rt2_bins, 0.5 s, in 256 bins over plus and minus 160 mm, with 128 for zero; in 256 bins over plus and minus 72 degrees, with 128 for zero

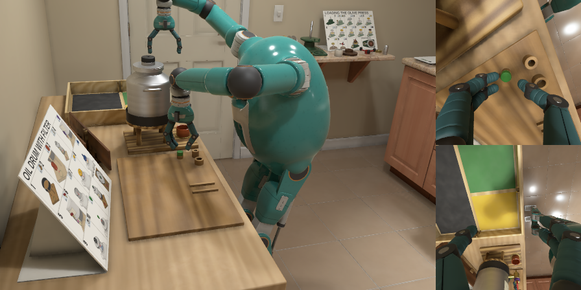R 363 -360 273, 0 -1 -100, -100 6 0, 108, tips 0 -63 145, 12 62 147, -12 62 146. L 402 177 64, 0 2 -100, -82 57 1, 31, tips 0 25 145, 12 -24 146, -12 -24 147. Base. Camera 674 1483 683, -27 -87 -42, -96 28 4

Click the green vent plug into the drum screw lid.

0 128 128 128 128 128 128 36 128 128 128 128 128 128 128 128 128 129 125 113 128 128 128 214 128 123 128 128 133 128 128 134 128 128 128 128
